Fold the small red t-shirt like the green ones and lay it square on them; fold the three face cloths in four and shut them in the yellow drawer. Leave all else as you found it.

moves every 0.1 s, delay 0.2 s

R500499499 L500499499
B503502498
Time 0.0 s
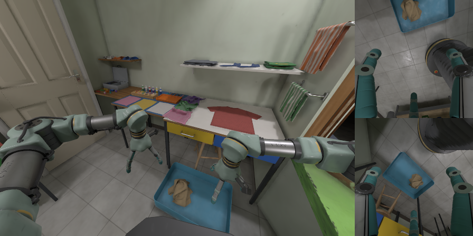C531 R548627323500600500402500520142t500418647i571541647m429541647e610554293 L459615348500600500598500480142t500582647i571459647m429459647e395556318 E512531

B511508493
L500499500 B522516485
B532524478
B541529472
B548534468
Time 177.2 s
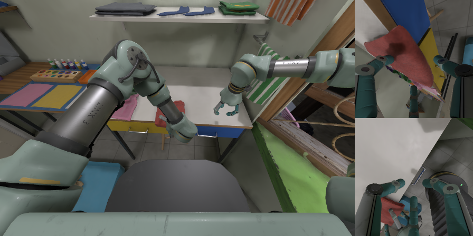C550 R556607354499599514492514401044t500470646i526515646m474515647e610529304 L488632355469567568497571429094t500555647i548472646m453473647e467535323 E500550

L499499503
hold
hold
hold
L499500499t500496500i496502500m503502500
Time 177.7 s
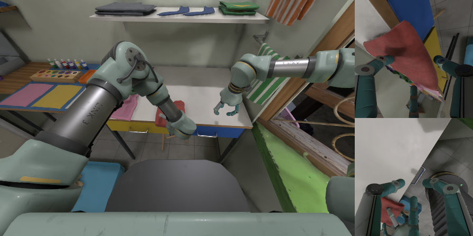C550 R556607354499599514492514401044t500470646i526515646m474515647e610529304 L488633358469567568497571429094t500555647i548472646m453473647e466535323 E500550

Lt500495500
Li495503500m503502500
Lt500496500i496503500m504502500
Lt500496500i496503500m504502500
Lt500496500i496503500m504502500
Lt500495500i496502500m504503500
Lt500495500i496502500m504503500
Lt500495500i496502500m504503500
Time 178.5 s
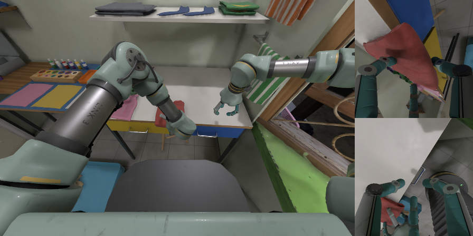C550 R556607354499599514492514401044t500470646i526515646m474515647e610529304 L488633358469567568497571429079t500547647i541476647m459476647e466536323 E500550

L499499499t500495500i496503500m505503500
Lt500495500i496503500m505503500
Lt500495500i496503500m505503500
Lt500495500i496503500m505503500
Lt500495500i496503500m505503500
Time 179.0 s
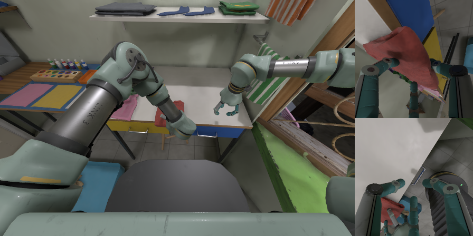C550 R556607354499599514492514401044t500470646i526515646m474515647e610529304 L488633358469567568497571429067t500540647i537478647m464480647e466536323 E500550

Lt500494500i496503500m506503500
Lt500494500i495503500m506503500
Lt500494500m506503500
Lt500494500i495503500m506503500
Lt500494500i495503500m506503500
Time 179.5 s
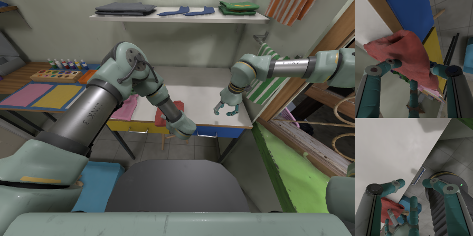C550 R556607354499599514492514401044t500470646i526515646m474515647e610529304 L488633358469567568497571429052t500532647i532481647m472484647e466536323 E500550

Lt500494500i495503500m506503500
Lt500494500i495503500m506503500
Lt500494499i495504499m506504499
Lt500494499i495504499m506504499
Lt500494499i495504499m506504499
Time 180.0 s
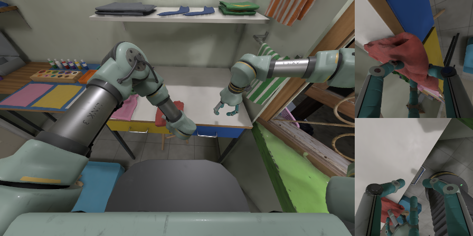C550 R556607354499599514492514401044t500470646i526515646m474515647e610529304 L488633358469567568497571429035t500523647i526484647m480488647e466536323 E500550

Lt500495500i495503500
Lt500496500i495503500m505503500
Lt500495500i495503500m505503500
Lt500494499i494504499m506504499
Lt500494500i494504499m507504499
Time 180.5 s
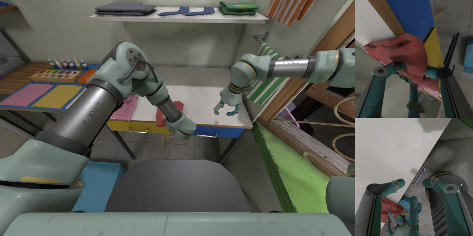C550 R556607354499599514492514401044t500470646i526515646m474515647e610529304 L488633358469567568497571429024t500517647i522487647m485491648e466536323 E500550

Lt500494499i494504499m507505498
Lt500499499i494504499m503503498
Li494505499
Li494505499
Li494505499
Li496504498
Lt500490496i488508493m513508493
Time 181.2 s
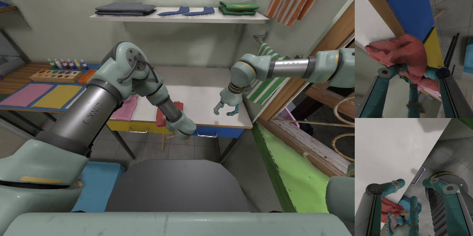C550 R556607354499599514492514401044t500470646i526515646m474515647e610529304 L488633358469567568497571429017t500516647i516490648m487492648e466536323 E500550

Lt500482491i479514486m522513486
Lt500477487i472517480m529517479
Li476516482
hold
hold
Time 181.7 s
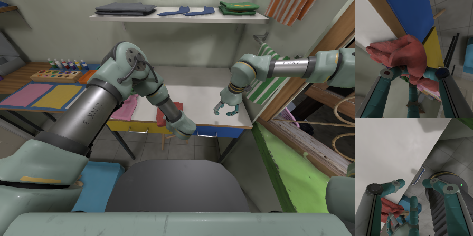C550 R556607354499599514492514401044t500470646i526515646m474515647e610529304 L488633358469567568497571429008t500513646i509492645m492493646e466536323 E500550

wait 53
Lm524517480
Lt500488493i485511489m516512487
Lt500513500i510497500m490497499
Lt500532502i534483502m465482501
Lt500537501i536481502m464482502
Lt500533500i540478499m462479500
Li530484496m481489499
Lt500508499i512494498m491495499
Li499501500
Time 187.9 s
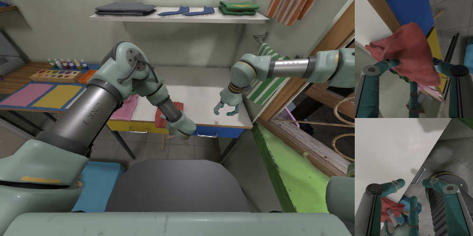C550 R556607354500599514492514401044t500470646i526515646m474515647e610529304 L488633358469567568497571429071t500545648i537478648m464479648e466536323 E500550

L499499499i493504502
L499500499
hold
hold
L499500499
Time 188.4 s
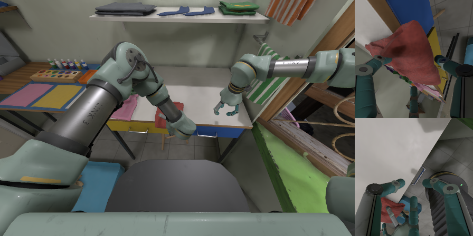C550 R556607354499599514492514401044t500470646i526515646m474515647e610529304 L488633358469567568497571429099t500557647i551471646m450471647e466536323 E500550

hold
L499500499
L500500499
hold
L499500499i499501500
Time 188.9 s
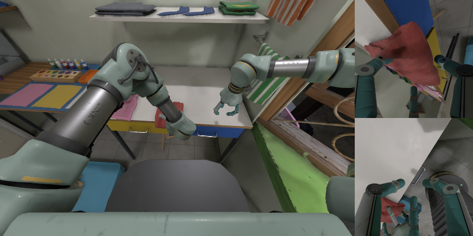C550 R556607354499599514492514401044t500470646i526515646m474515647e610529304 L488634358469567568497571429099t500557647i550471647m450471647e466536323 E500550

hold
L499500499
L499500499
L499500499i499501500
L499500499
hold
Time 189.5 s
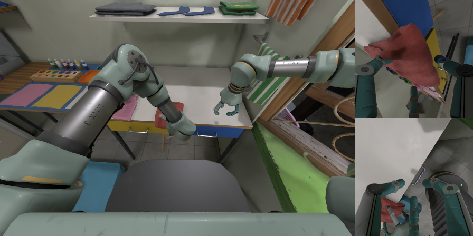C550 R556607354500599514492514401044t500470646i526515646m474515647e610529304 L488634358469567568497571429098t500557647i550471647m450471647e467537323 E500550

hold
hold
hold
Li499502500
hold
hold
hold
Li499502499
hold
hold
Li499501500
hold
hold
Li500501501
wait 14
L502498499
L506498499
L511498498e503505500
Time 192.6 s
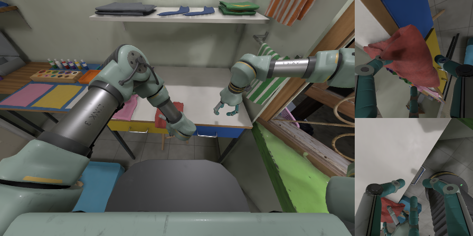C550 R556607354499599514492514401044t500470646i526515646m474515647e610529304 L488635358469567568497571429098t500557647i549471647m450471647e467537323 E500550

L513498498e504508500
L514496498i501501500e504508500
L514494498e503506500
L511491498e502503500
L508489498i502500500
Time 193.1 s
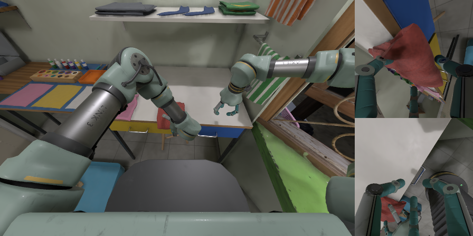C550 R556607354500599514492514401044t500470646i526515646m474515647e610529304 L493634358469567568497571429097t500557647i548472647m450471647e469539323 E500550

L502487498
L498486498i501499500
L492488499i500499500
L488491499
L485495500
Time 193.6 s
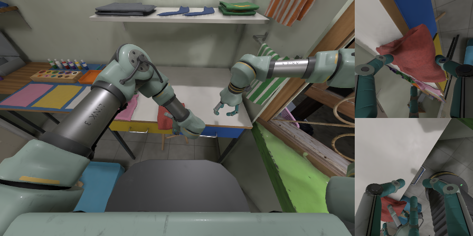C550 R556608354499599514492514401044t500470646i526515646m474515647e610529304 L495629357469567568497571429098t500557647i550472647m450471647e469537323 E500550

L484497500
L485498500
L486498500
L489498499
L492498499
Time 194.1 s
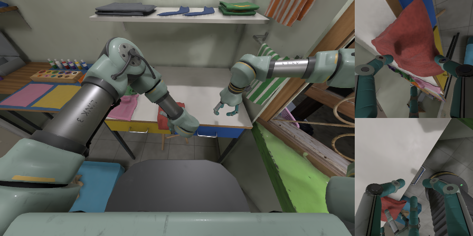C550 R556608354500599514492514401044t500470646i526515646m474515647e610529304 L489628357469567568497571429098t500557647i549472647m450471647e464534323 E500550

hold
hold
hold
Lt500503500i491505500m509505500
Li489506501m511507501
Li494503503m506503503
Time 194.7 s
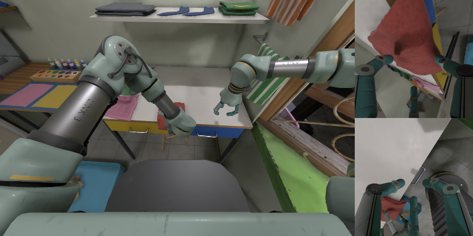C550 R556608354499599514492514401044t500470646i526515646m474515647e610529304 L487628357469567568497571429098t500557647i549472647m451472647e462533323 E500550

Li495503503m505503503
Li494503502m506503502
Li492505501m508505501
Li491505500m509505500
Li491505500m509505500
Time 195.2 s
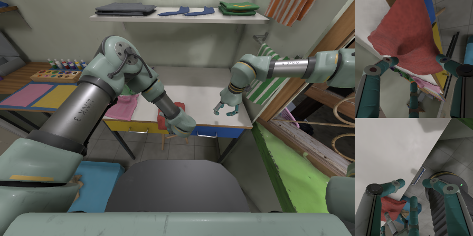C550 R556608354499599514492514401044t500470646i526515646m474515647e610529304 L487628357469567568497571429083t500560647i538478650m461478650e462533323 E500550

Li491505500m509505500
Li491505500m509505500
Li491505499m509505499
Li490505499m509505499
Li490506498m510506498
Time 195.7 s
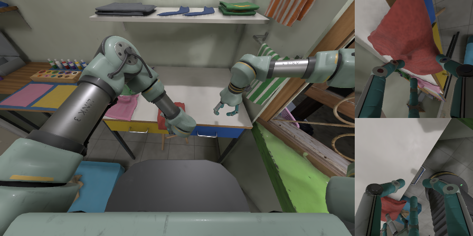C550 R556608354499599514492514401044t500470646i526515646m474515647e610529304 L487628357469567568497571429064t500560647i526485650m474485650e462533323 E500550

Lt500507500i494504497m506503497
Lt500501502i493504498m508504498
Lt500501502
Lt500501502
Lt500504501
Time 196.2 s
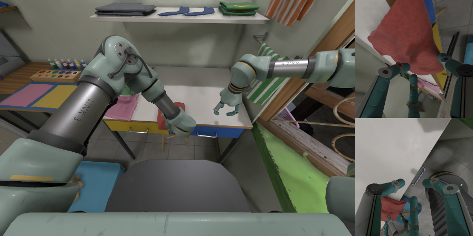C550 R556608354499599514492514401044t500470646i526515646m474515647e610529304 L487628357469567568497571429049t500564648i514492647m485491647e462533323 E500550

Lt500506500
Lt500506500
Lt500506500
Lt500506500
Lt500507499
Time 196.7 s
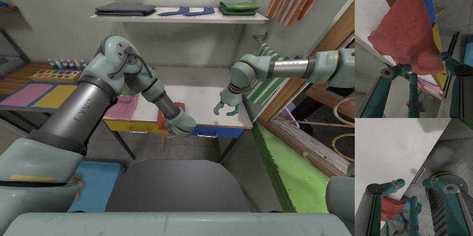C550 R556608354499599514492514401044t500470646i526515646m474515647e610529304 L487628357469567568497571429048t500568649i512493647m488493647e462533323 E500550

Lt500507499
Lt500508498
Lt500507498
Lt500507498
Lt500507498
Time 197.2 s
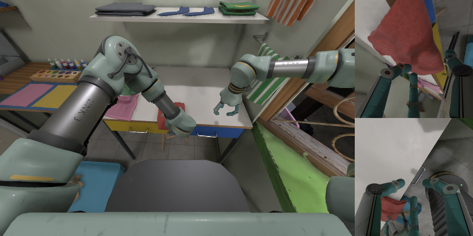C550 R556608354499599514492514401044t500470646i526515646m474515647e610529304 L487628357469567568497571429056t500580647i512493647m488493647e462533323 E500550

L501499498502500499500t500506498
L503500497503499498500
L506501495504499496500t500501499
L507501495505498494500
L507502495506498494500
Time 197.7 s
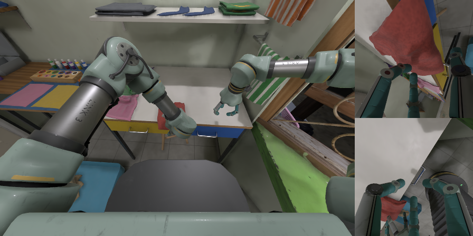C550 R556608354500599514492514401044t500470646i526515646m474515647e610529304 L488628357470565569498572431062t500589645i512493647m488493647e463534323 E500550

L506503497507498495500
L505505500508499497500
L503505503508499499500
L501504506
L499501508503500500500
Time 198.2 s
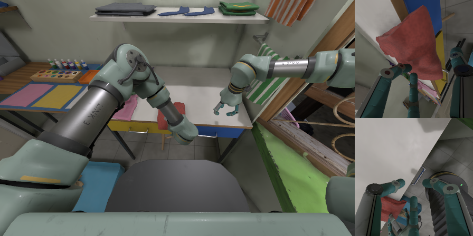C550 R556608354500599514492514401044t500470646i526515646m474515647e610529304 L491630356473560575505579439062t500589644i512493647m488493647e467537323 E500550

L499500508
L499499508
L499499506
L499498504
hold
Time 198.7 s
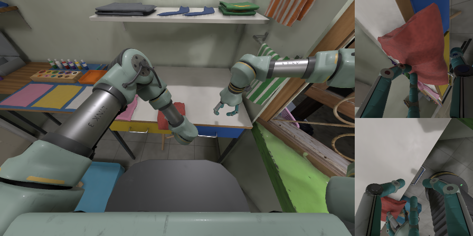C550 R556608354500599514492514401044t500470646i526515646m474515647e610529304 L491631360472557577505581442062t500589644i512493647m488493647e468539323 E500550

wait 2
Lt500495501
L499499499t500494502
Lt500493502
Lt500491502
Lt500492502
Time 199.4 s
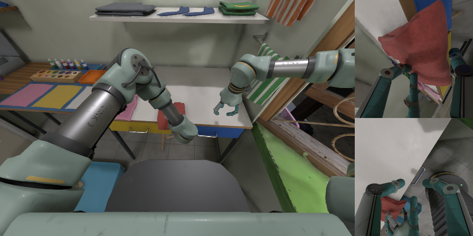C550 R556608354499599514492514401044t500470646i526515646m474515647e610529304 L491631361472557577505581442059t500585645i512493647m488493647e468539323 E500550

Lt500492501
Lt500491501
Lt500492500
Lt500491500
Lt500491499
